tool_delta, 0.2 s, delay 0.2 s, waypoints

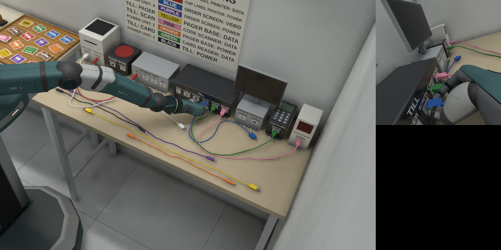R 140 1147 1164, 45 49 75, 84 7 -55, 4, tips 12 33 124, 16 61 125, 7 45 63. Base. Camera 2039, 5 74 67, 100 -6 0

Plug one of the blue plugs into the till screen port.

R504495509499500499496t508534483i507466482m500500500
